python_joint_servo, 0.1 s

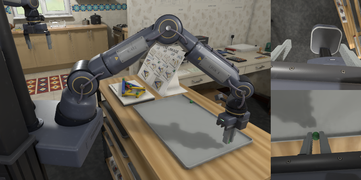R joints 75 42 -26 65 22 56 -133, 71 -750 48, 0 0 -100, 53 -85 0, 15. L joints -16 10 0 97 -20 80 21, 402 191 327, 0 0 -100, 0 -100 0, 110. Torso joints 557. Base. Camera -544 -484 536, 89 14 -42, 14 -99 -2
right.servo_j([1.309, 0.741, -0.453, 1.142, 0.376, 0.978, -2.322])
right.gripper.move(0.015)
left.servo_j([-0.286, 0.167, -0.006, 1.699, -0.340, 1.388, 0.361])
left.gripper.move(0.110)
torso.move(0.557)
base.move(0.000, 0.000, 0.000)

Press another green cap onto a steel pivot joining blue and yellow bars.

right.servo_j([1.204, 0.638, -0.516, 1.234, 0.359, 1.002, -2.285])
right.gripper.move(0.000)
left.servo_j([-0.286, 0.167, -0.006, 1.696, -0.340, 1.390, 0.360])
